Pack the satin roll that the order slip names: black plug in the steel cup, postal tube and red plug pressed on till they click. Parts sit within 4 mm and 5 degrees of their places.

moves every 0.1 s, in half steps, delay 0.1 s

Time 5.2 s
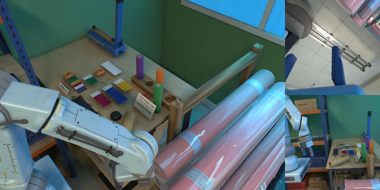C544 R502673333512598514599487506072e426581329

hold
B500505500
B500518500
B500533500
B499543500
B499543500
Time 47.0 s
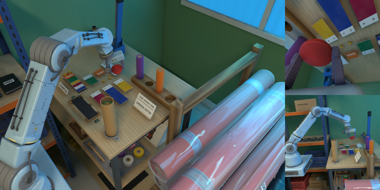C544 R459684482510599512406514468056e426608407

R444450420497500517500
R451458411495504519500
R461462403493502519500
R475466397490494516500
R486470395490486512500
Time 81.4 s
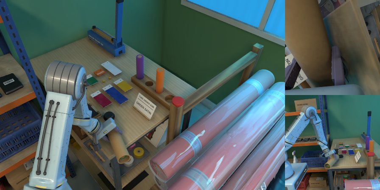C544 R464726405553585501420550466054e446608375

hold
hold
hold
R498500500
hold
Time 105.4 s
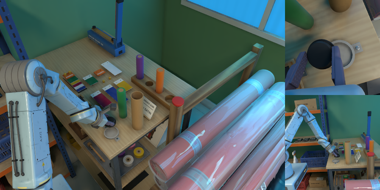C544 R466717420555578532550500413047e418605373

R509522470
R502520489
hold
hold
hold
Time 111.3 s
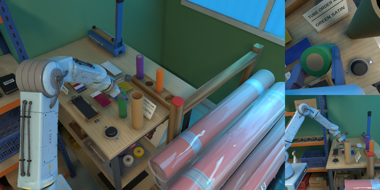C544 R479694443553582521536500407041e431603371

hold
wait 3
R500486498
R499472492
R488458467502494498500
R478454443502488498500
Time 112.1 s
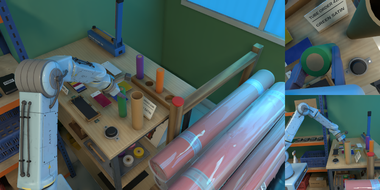C544 R479691442553582521536500407041e431601369

R465456423502486498500
R459466416500486500500
R460482418498486500500
R467496424498488500500
R480508451498492502500
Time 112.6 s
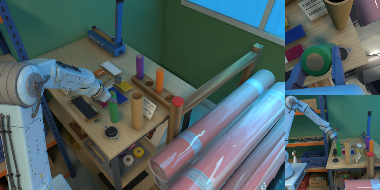C544 R470681423551581528548500412041e427588348

R492514475498496502500
R499512494
hold
R500500500
hold
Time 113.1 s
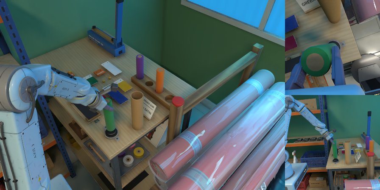C544 R467683416549582530551500414041e426586343

R500502500
R500508500
R500514498
R500516498
R500516500500500502500
R500514500e492504512
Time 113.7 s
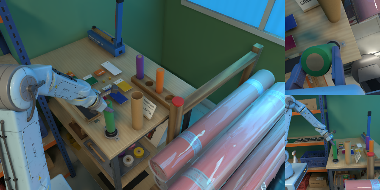C544 R467686415549582530552500414041e426587345

R500512500
hold
hold
hold
R500500500
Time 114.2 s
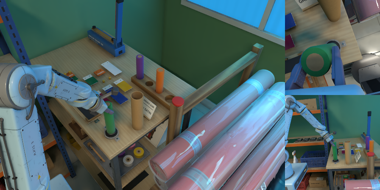C544 R467688415549582530551501414041e425588347

hold
hold
hold
R500500500500500500518
hold
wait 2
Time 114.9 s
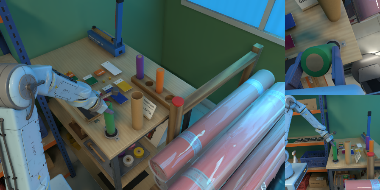C544 R467688415549582530551501414054e425588346

R502500500
R510496500
R523488502
R535476512
R546466523
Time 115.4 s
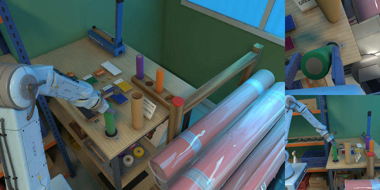C544 R470687416549582530552501414059e426588346

R561458526500504500500
R573452526500508500513
R579450521500512500500
R577456513500516500500
R573470510500518498500
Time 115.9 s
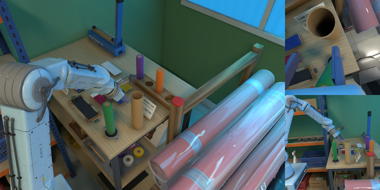C544 R487676422550582527547501412069e434588346

R558488508500516498500
R532506507500510500500
R512512502
R504510499
hold
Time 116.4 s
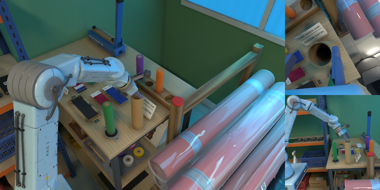C544 R499673423553582521536500407072e439590351

hold
hold
R498508500
R498518500500500498500
R498532502
R498542502
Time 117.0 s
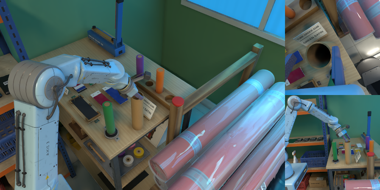C544 R499675423554582521536500407072e439591352

R500544502
R500540502
R498530502
R497518505
hold
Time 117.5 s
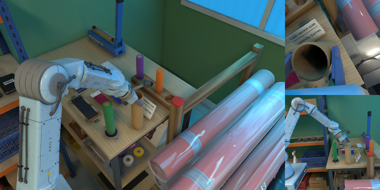C544 R499686424554582521536500407072e438594358

R500502502
hold
R500500500500500500460
R500500500500500500460
R500500500500500500460
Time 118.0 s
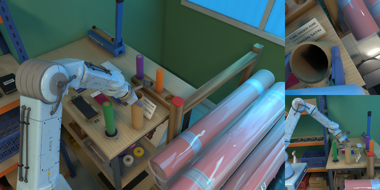C544 R499687424554582521536500407065e438595359

R500500500500500500460
R500500500500500500490
R500500500500500500490
R500500500500500500490
hold
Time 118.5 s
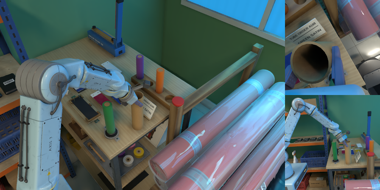C544 R499687424554582521536500407053e438595359

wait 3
R500490500
R498474498
R493450497
R489430496
R485416492500498500500
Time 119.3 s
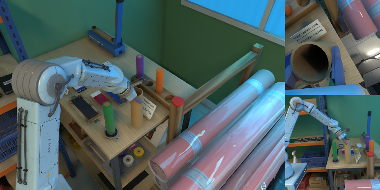C544 R498679424554582521537500407053e438593355

R481406493
R477404494502498500500
R475404494502496500500
R472404492502496498500
R471406495503496495500
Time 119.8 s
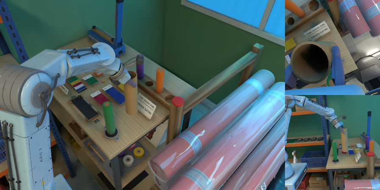C544 R492654422554581524539501408053e436586341

R465408498505494495500
R457412495505494495500
R443424489505490495500
R432442481502488498500
R430470471496488503500
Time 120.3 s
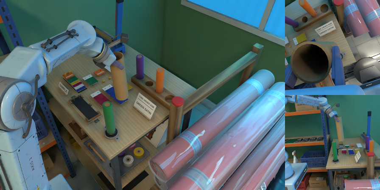C544 R479631420555577531546502411053e431582328

R438496468493490507500
R460512476493494507500
R482518489
R496514499498500502500
hold
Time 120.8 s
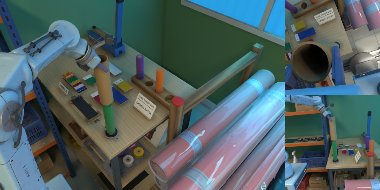C544 R468631415550581531551501414053e429580320

R502500500
hold
hold
hold
R500510500
R500522498498500500500
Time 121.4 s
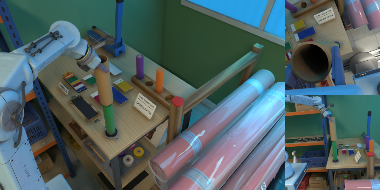C544 R468631415550581531551501414053e429580320

R500530498
R500534500
R500544500
R498556500
R498570500
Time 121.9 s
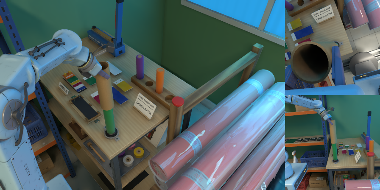C544 R468640414550581530551500414053e429581321

R500580500
R500584500
R500588500500498500500
R500586500e495508541
R500584500
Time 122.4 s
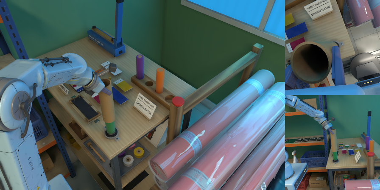C544 R468661415550581530552500414053e430582329

R498574500
R500564498
R498544498
R498528500
R500522500
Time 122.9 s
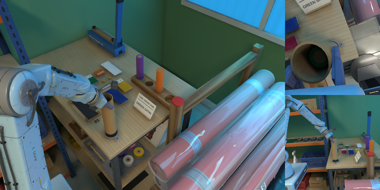C544 R468680414549582530552500415053e429585339

R502522500
R502518500
R502516502
R503522504500500498500
R503528506
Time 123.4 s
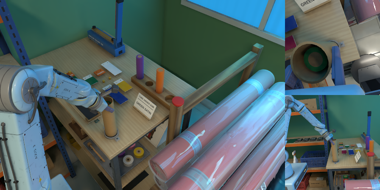C544 R468684414549582531552501415053e428586342

hold
hold
hold
R502520502496500501500
R502514502498500500500
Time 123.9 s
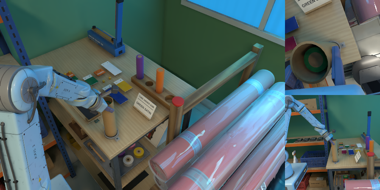C544 R468684414550581532552502414054e428586343

R500508502
R500504502500500500518
R500502500
R500500500
hold
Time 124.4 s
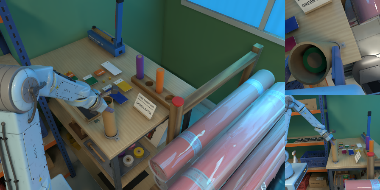C544 R468685415550581532552502414072e428586342

R502498500
R510494498
R518488501
R533476513
R547466525
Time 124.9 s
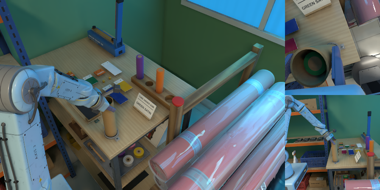C544 R471683415550581532552502414072e429586342

R564464530
R576468532500502500500
R588484530498506500500
R595502525498510500500
R599514522500512500500
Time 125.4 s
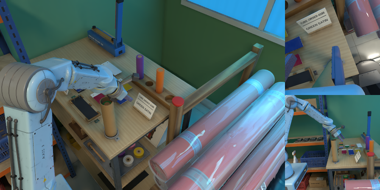C544 R490675422551581530549501413072e436587345

R599518522500514500500
R597522522500518500500
R595526521500518500500
R597528520498518500500
R597528520498518500500
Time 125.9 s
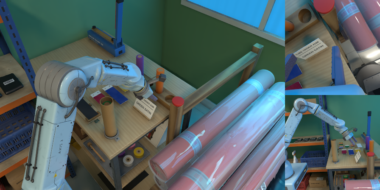C544 R517681428554581521535501406072e449596358

R595530521500518500500
R589528522500516500500
R583530521500514500500
R570532519500510500500
R542528511
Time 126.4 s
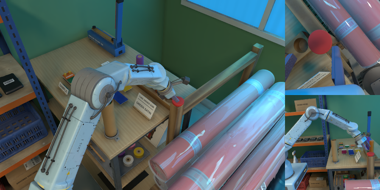C544 R541689433556582512521500402072e465611369

R519524505
R504512501
hold
hold
hold
R498512500
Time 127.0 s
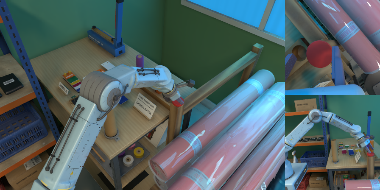C544 R545693434556582512520500402072e470616372

R498524500
R497526505
R497520507
R499512504
hold
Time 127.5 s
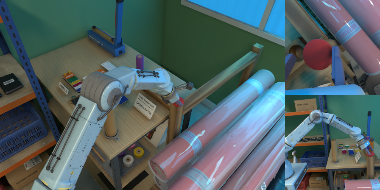C544 R545698435556582512520500402072e470618374

R500500500
R500500500500500500460
R500500500498500500460
R500500500500500500460
R500500500500500500460
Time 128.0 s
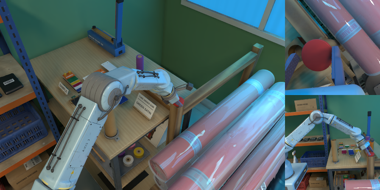C544 R545699435556582511520500402060e470619375

R500500500500500500490
R500500500500500500490
R500500500500500500490
hold
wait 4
R498488500
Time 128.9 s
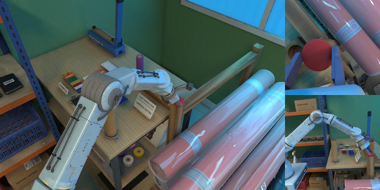C544 R545699435556582511520500402056e470619374

R491474497e485486496
R470460491500498500500
R445454485500496500500
R428448480500496500500
R417448477500494500500
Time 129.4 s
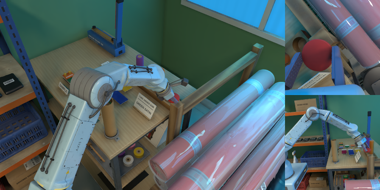C544 R537690433556582513522500402056e464612371

R411446476500492500500
R411448476498492500500
R411452476498492500500
R409456475500492500500
R406458473500492500500
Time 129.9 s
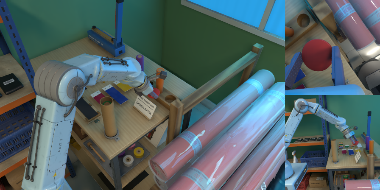C544 R513676427555582517529500404056e448597359

R406462473500490500500
R404468473498488500500
R402472474498488500500
R402478474500486502500
R402482472500484502500
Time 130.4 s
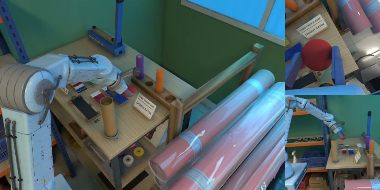C544 R486667420553582522539500408056e436587343

R414488470500482500500
R427496476498482500500
R455506483498490500500
R479514493500496500500
R494512499
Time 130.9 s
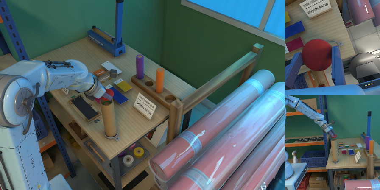C544 R468666414550582529551499414056e430582331

hold
R500500500
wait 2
R500510500
R500520500
R500524500
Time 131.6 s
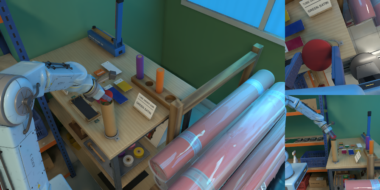C544 R467667414550582529551500414056e430582331

R500522500500498500500
R500522500
R500520502498500500500
R500520502
R502518500498500498500
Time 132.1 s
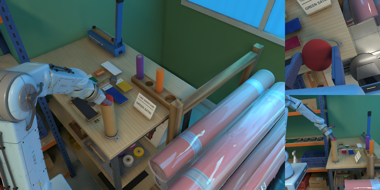C544 R467674414549582529552499414056e430583335

R504524499494500499500
R504528501492500499500
R504528501
R504528501
hold
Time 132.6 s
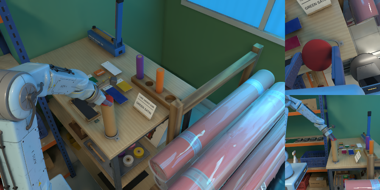C544 R467674414549582530552500415056e430584336

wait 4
R502520502494500499500
R502514500496500499500
R500508500498500500500
R500502500498500500516
R498500502500500500500
